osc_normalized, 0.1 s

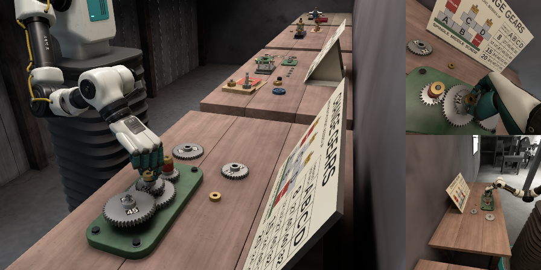R 536 -354 953, 0 -1 -100, 100 -6 0, 13, tips 16 27 124, 16 64 125, 7 45 63, -10 42 56, -22 42 51. Base. Camera 978 -829 1354, -47 77 -44, 86 51 -3

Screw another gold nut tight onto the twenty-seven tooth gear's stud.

[-0.002, 0.002, 0.002, 0.001, -0.001, -0.242, 1.00, 0.000, 0.000, 0.000, 0.000, 0.000, 0.000, 0.000, 0.000, 0.000, 0.000, 0.000, 0.000, 0.000, 0.000, 0.000, 0.000, 0.000, 0.000]
